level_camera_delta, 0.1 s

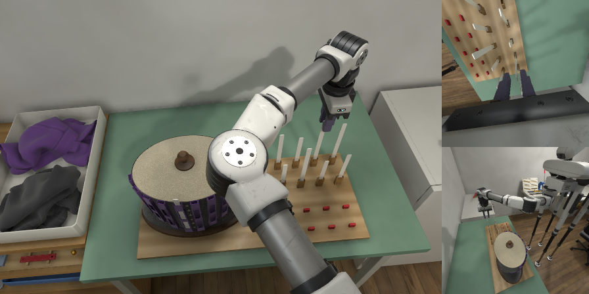R 236 656 568, 0 100 0, -6 0 100, 22. Base. Camera 868, -4 79 61, 100 6 0

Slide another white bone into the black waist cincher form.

R500501500500500500481 B500500500
